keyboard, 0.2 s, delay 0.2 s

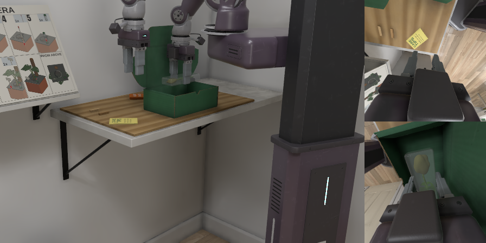R 1 317 1554, 0 100 0, -73 0 69, 52. L -143 250 1355, 0 100 0, 74 0 -67, 40. Base. Camera 434, 1 29 96, 100 -3 0

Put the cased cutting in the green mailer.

R> f4 x3
